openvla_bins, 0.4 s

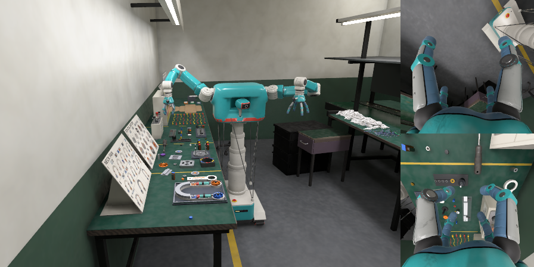R -244 -164 2135, 3 96 29, -74 -17 65, 63, tips 0 -38 123, 39 0 123, 0 38 123, -39 0 124. L 700 -154 1946, 2 95 30, -100 4 -4, 126, tips 0 73 123, 73 0 123, 0 -73 123, -73 0 123. Base. Camera 1516, -2 -96 -30

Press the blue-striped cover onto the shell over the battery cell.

128 128 128 128 128 128 127 128 128 128 128 128 128 128 128 128 128 128 128 128 128 128 128 128 128 255 128 128 128 128 128 128 128 128 128 128 128 128 78 128 128
